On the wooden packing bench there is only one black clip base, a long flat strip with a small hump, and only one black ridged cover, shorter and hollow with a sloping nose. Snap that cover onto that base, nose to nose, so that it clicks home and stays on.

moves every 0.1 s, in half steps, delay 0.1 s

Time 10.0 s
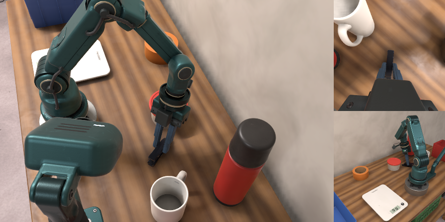C554 R506681350485596477416500554018

hold
hold
hold
R500488500
R500480500501500502500
R499474498508500512500
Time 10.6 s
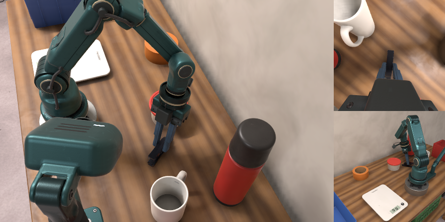C554 R506680350485596477416500554018

R496476497514500524500
R494480496521500534500
R494482496524500539500
R494484496522500531500
R496488497516500523500
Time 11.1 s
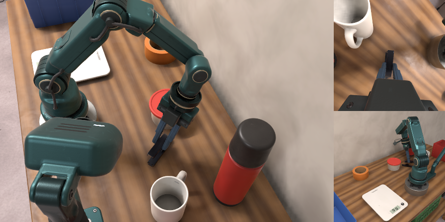C554 R506675349469594487418480553018

R496496497
R497502499
hold
hold
hold
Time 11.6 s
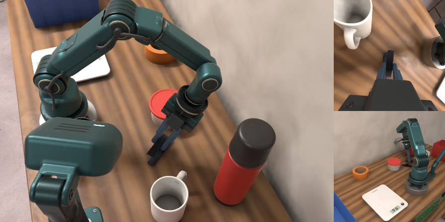C554 R505675349462592492419471552018

hold
R510508502
R520518504
R521526505498500501500
R512530505
R503524505
R498516505500498500500
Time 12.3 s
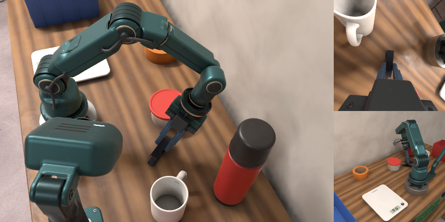C554 R507677349461592491420471552018

R494510505
R494506505499500498500
R493506504495500489500
R496508502487500478500
R498510501479500468500
